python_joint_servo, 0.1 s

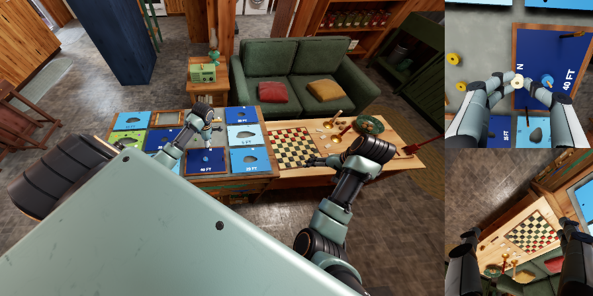R joints 22 -8 98 -8 -111 -91, 543 -195 176, 16 0 -99, 0 100 0, 126, tips 0 -75 146, 12 74 147, -12 74 147. L joints 6 20 100 21 -105 40, 446 340 86, 1 0 -100, -81 -59 -1, 11, tips 0 14 145, 12 -14 146, -12 -14 146. Torso joints 780. Base. Head 32 58. Camera 111 38 757, 45 28 -85, 53 -85 0
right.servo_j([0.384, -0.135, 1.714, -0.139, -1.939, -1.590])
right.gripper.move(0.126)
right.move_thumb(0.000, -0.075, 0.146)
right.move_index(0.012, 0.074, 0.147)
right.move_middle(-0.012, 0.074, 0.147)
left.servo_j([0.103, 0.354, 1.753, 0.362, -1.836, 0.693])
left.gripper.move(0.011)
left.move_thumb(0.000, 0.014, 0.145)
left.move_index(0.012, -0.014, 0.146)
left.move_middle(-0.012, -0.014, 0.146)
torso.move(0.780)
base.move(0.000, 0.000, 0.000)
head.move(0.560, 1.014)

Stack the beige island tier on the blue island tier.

right.servo_j([0.385, -0.135, 1.711, -0.140, -1.937, -1.590])
left.servo_j([-0.032, 0.394, 1.903, 0.410, -1.843, 0.760])
left.gripper.move(0.000)
left.move_thumb(0.000, 0.007, 0.142)
left.move_index(0.012, -0.009, 0.144)
left.move_middle(-0.012, -0.009, 0.144)
